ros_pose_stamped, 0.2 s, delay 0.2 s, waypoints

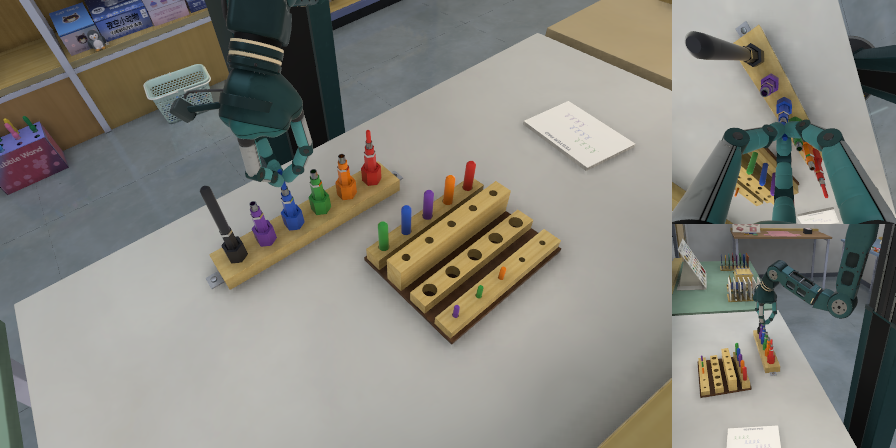R 318 -250 134, 0 -1 -100, -47 88 -1, 1, tips 0 -8 151, 8 4 152, -8 5 152. Camera 746 -411 546, -56 31 -77, 59 80 -11
pose: {position: {x: 0.3180, y: -0.2503, z: 0.1337}, orientation: {x: 0.240, y: -0.971, z: 0.003, w: 0.000}}
gripper: {position: 0.0009}
thumb: {thumb_x: 0.0000, thumb_y: -0.0078, thumb_z: 0.1514}
index: {index_x: 0.0076, index_y: 0.0044, index_z: 0.1518}
middle: {middle_x: -0.0084, middle_y: 0.0049, middle_z: 0.1517}

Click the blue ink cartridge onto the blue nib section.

pose: {position: {x: 0.3169, y: -0.2498, z: 0.1193}, orientation: {x: 0.245, y: -0.970, z: 0.000, w: 0.002}}
gripper: {position: 0.0064}
thumb: {thumb_x: 0.0000, thumb_y: 0.0069, thumb_z: 0.1429}
index: {index_x: -0.0121, index_y: -0.0074, index_z: 0.1373}
middle: {middle_x: 0.0114, middle_y: -0.0071, middle_z: 0.1373}
